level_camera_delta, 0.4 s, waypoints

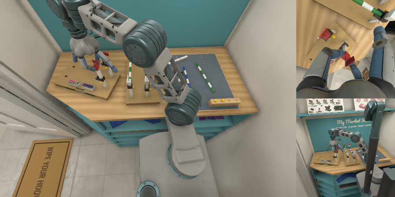R -253 461 450, 1 100 0, -31 0 -95, 17, tips 0 -18 158, 107 0 151, 0 18 158, -107 0 150. Base. Camera 673, 0 87 50, 100 0 0

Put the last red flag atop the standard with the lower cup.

R494502500500500501486t500505498i501500499m500492497r499500500 B500500500
